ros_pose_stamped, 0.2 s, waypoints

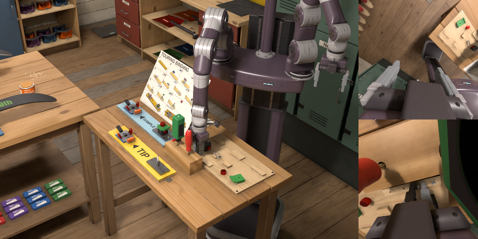R 355 -171 24, 0 0 -100, -58 -81 0, 17. L 248 334 429, 0 0 -100, 0 -100 0, 94. Base. Camera 2002 431 1346, -77 -33 -55, -39 92 0
right_pose: {position: {x: 0.3545, y: -0.1709, z: 0.0240}, orientation: {x: -0.952, y: 0.307, z: 0.001, w: 0.000}}
right_gripper: {position: 0.0174}
left_pose: {position: {x: 0.2485, y: 0.3341, z: 0.4286}, orientation: {x: -1.000, y: 0.000, z: 0.002, w: 0.002}}
left_gripper: {position: 0.0940}
base: {forward: 0.0000, left: 0.0000, turn_left: 0.000}

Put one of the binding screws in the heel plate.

right_pose: {position: {x: 0.3548, y: -0.1705, z: 0.0241}, orientation: {x: -0.952, y: 0.307, z: 0.000, w: -0.002}}
right_gripper: {position: 0.0003}
